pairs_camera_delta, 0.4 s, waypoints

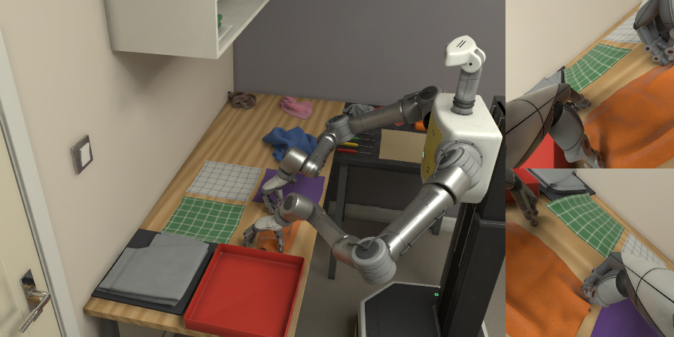R 89 157 1979, 22 85 48, -96 11 25, 0, tips 19 54 131, 26 59 136, 6 44 130, -11 52 132. L 45 267 1808, -1 85 53, 95 18 -27, 101, tips 9 6 133, 24 -108 136, 6 -113 135, -12 -113 131. Base. Camera 1195, 0 -85 -53

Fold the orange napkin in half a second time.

R: position x=+3 y=+4 z=+2 rotation rx=+1.5 ry=-4.5 rz=+6.7 thumb thumb_x=+4 thumb_y=+32 thumb_z=-21 index index_x=-7 index_y=-27 index_z=-14 middle middle_x=-1 middle_y=-3 middle_z=-2 ring ring_x=+0 ring_y=+0 ring_z=+0 | L: position x=+0 y=+2 z=+1 rotation rx=+0.0 ry=+0.3 rz=-0.4 grip=+1 thumb thumb_x=+0 thumb_y=-1 thumb_z=+1 index index_x=+0 index_y=-5 index_z=-2 middle middle_x=+1 middle_y=+0 middle_z=+0 ring ring_x=+0 ring_y=+0 ring_z=+0 | base forward=+0 left=+0 turn_left=+0.0
